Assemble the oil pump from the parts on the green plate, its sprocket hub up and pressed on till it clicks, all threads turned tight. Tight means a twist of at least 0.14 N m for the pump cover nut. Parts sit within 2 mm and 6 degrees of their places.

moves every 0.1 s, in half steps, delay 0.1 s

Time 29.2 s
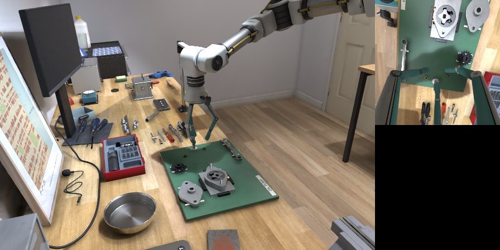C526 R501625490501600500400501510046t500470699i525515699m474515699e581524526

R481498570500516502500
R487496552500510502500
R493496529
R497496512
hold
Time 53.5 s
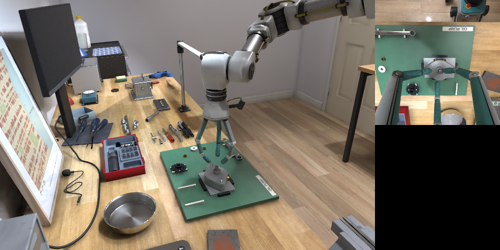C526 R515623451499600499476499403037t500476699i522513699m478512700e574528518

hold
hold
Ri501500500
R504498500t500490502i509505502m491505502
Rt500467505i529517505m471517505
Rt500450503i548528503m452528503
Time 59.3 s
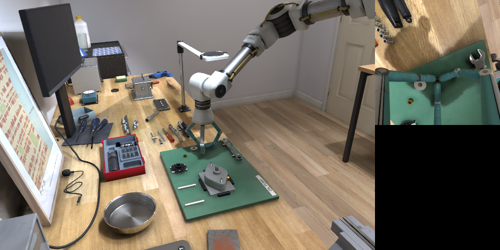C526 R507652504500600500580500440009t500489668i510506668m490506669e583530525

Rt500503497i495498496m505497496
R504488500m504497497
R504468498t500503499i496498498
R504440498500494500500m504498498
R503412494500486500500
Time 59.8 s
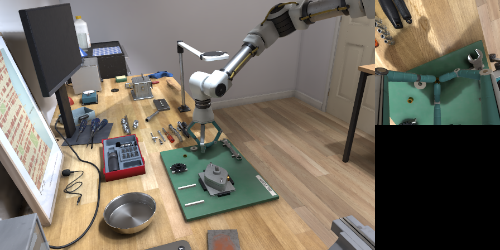C526 R507650504500600500580500440009t500489666i509505667m490505667e583529526

R508400475500478500500
R510406441500470500500
R517430404500462500500
R520460379502456500500
R523482367500452498500e469510471
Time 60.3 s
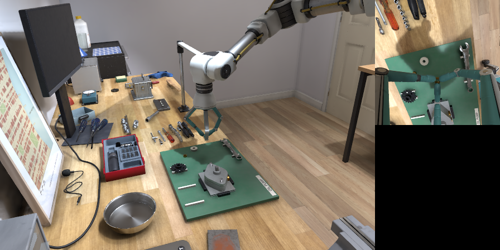C526 R509633493500600500590500457009t500489666i509505667m491505667e586523530

R523494365500452498500e462514464
R525498365500452500500e460514460
R524498363500452500500
R524498363500452500500
R524498361500454500500
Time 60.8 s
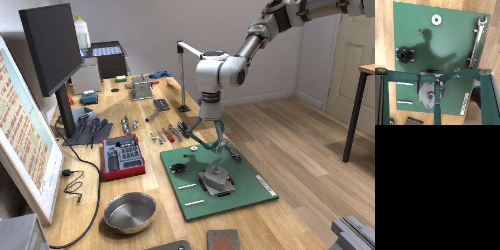C526 R513632465500600500600500491009t500489666i509505667m491505667e579526523

R523498367498460500500
R522498377498468500500
R518504402498478500500
R514518434500486500500
R509522467
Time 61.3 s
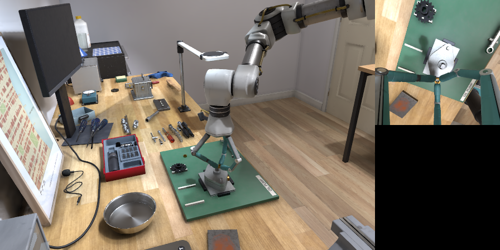C526 R517632439500600500599500516009t500489666i509505667m491505667e570531510

R505516487500496500500
hold
hold
hold
R502510500
R504520500
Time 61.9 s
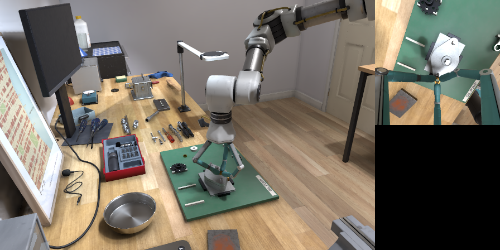C526 R517635436500600500598500519009t500489666i509505667m491505667e568533507

R504522498
R502514498
R502510498
R504508498
R504506498
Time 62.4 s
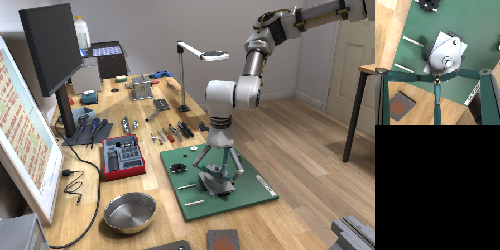C526 R517639437500600500598500519009t500489666i509505667m491505667e568535507

hold
hold
R502498500
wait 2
R502500500500504500500t500505498i493497497m506496497
R504502500500506500500
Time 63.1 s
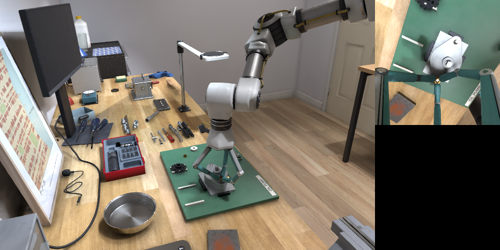C526 R517640436500600500598500519009t500489666i509505667m491505667e568535506

R504506498500508500500t500505497e498498498
R504506498500514502500m507495496
R502504498500554502500
R504500500500598500500t500504498i493496496
R502500500500634500500
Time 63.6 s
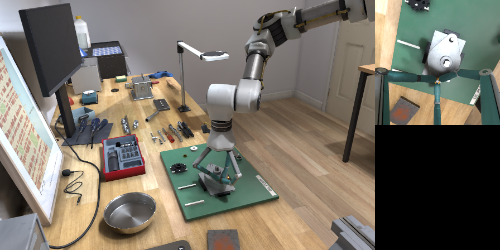C526 R517641436500600500600500500008t500490665i509506667m491505667e568535506

R502500500500648500500
R502500500502652500500e508518499
R502500500500652500500
R502500500500652500500
R502500500500650500500
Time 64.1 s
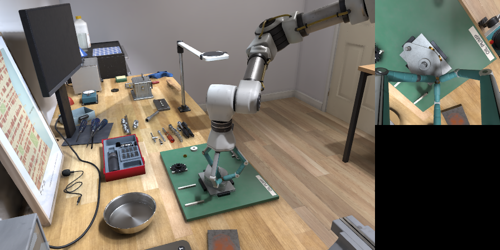C526 R517641436500600500548500412008t500489666i509505667m490505667e570539506

R502500500500650500500e508518501
R502500500500652500500
R504498500500652500500
R504498500500652500500
R504500500500652500500
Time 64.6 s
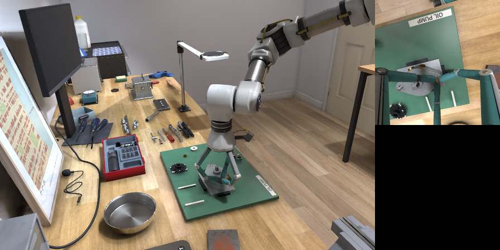C526 R517641436500600500443500418008t500489666i509506667m490505667e572544506

R504500500500642500500e510518499
R504498500500602500500
R504498500500554500500
hold
hold
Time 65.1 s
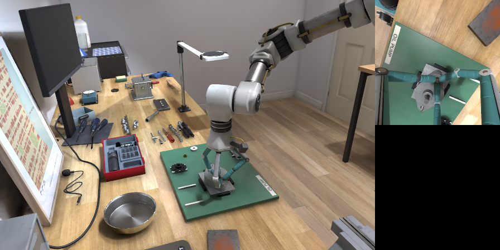C526 R517641436500600500402500481008t500489665i509506667m490505667e573547506

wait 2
R504496500500496500500t500502499i496498498m504498498
R504492500500484500500t500501500i499500500m501500500
R504492500500442500500t500499500i501500500m499500500
R502492498500398502500t500498500i501500500m498500500
R502494498498366502500t500497500i502500500m498501500
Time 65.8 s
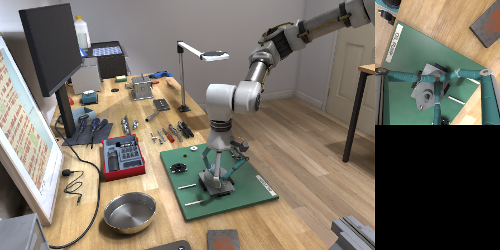C526 R517641437501600500404501471010t500489666i510507668m490506668e573546506

R502496498500354500500i501500499
R502496500500350500500t500500499m500501499e488476501
R502498500500348500500t500501500
R500496500500348500500t500500501i501501500m499501500
R502498498500348500500t500498502i502501501
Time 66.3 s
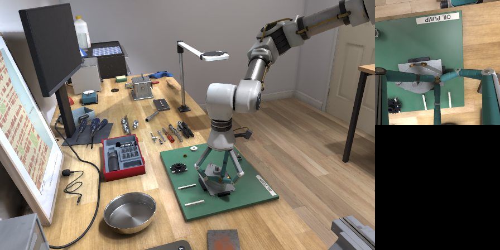C526 R517641437500600500475500403013t500487665i511507667m488506667e571542506

R502496498500350500500e490478499
R502498500500350500500
R502496500500350500500
R504498500500348500500
R504498500500348500500
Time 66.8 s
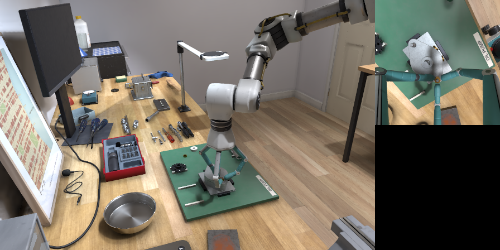C526 R517641436500600500576500435017t500485667i513508668m487507667e569538506

R502496498500356502500e492480499
R502496498500398502500
R502496498500446500500
hold
R502498498500496500500
